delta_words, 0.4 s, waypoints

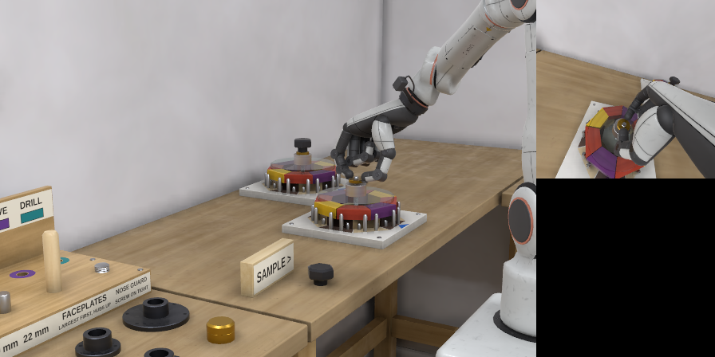R 181 404 1719, -23 95 -20, -71 -2 70, 12, tips 24 42 155, 25 87 157, 9 64 89, -14 61 79, -31 60 72. Base. Camera 503, 0 22 97, 100 1 0

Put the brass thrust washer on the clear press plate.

R down 5 near 1 tipaway 0 close 12t501510496i502490495m500500500r500500500l501499500 B500500500
